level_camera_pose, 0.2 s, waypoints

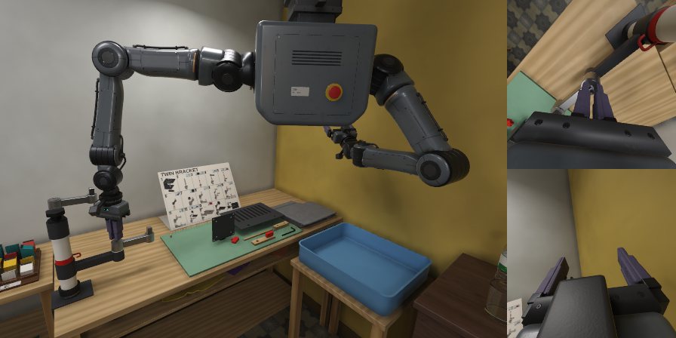R 392 108 1220, -10 -39 92, 99 -6 9, 94. L -466 466 802, 0 100 0, -97 0 23, 12. Base. Camera 1394, 1 26 97, 100 -2 0
R598527555490461592599494509094 L384616450500600500403500523012 B500500500

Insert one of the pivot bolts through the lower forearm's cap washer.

L384617450500600500433500574000
